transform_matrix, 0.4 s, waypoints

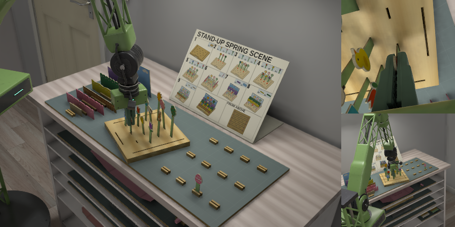R 672 88 60, 0 0 -100, -71 -70 0, 2. Base. Camera 1149 -917 806, -27 80 -53, 95 32 1
matrix: 0.703 -0.711 0.000 0.672 -0.711 -0.703 -0.002 0.088 0.001 0.001 -1.000 0.060; gripper: 0.002
base: 0.000 0.000 0.000

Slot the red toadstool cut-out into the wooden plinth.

matrix: 0.703 -0.711 0.000 0.671 -0.711 -0.703 -0.002 0.088 0.001 0.001 -1.000 0.051; gripper: 0.000
